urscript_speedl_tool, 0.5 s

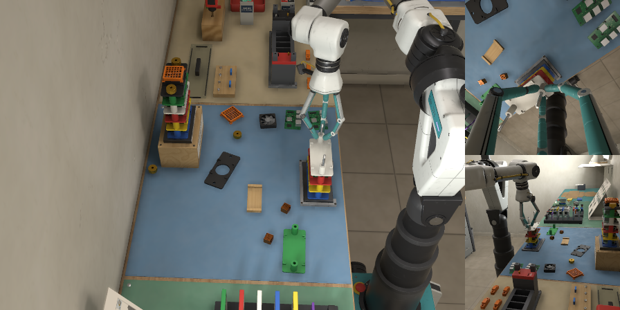R 214 1137 1050, 0 98 -21, 96 6 27, 12, tips 0 -13 199, 10 5 199, -11 6 199. Base. Camera 1283, -2 76 65, 100 2 0

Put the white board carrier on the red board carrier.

speedl(in_tool([0.001, 0.000, 0.004, 0.00, 0.00, 0.00]), a=5)
rq_move(255)
set_thumb([0.000, 0.000, 0.000])
set_index([0.000, 0.000, 0.000])
set_middle([-0.002, -0.003, 0.000])
set_base([0.000, 0.000, 0.000])
